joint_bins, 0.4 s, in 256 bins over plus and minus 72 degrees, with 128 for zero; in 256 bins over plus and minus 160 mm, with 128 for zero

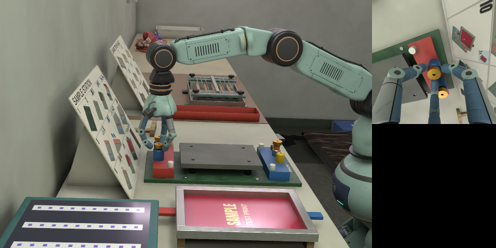R joints -12 48 42 -2 80 61, 632 137 87, -1 0 -100, 66 -75 -1, 34, tips 0 -26 147, 21 14 146, -21 14 146. Torso joints 208. Base. Camera 628 1444 561, -5 -95 -30, -100 4 5

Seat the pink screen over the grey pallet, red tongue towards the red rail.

127 125 132 127 126 124 80 128 122 128 134 130 128 123 131 128 128 128 128 128
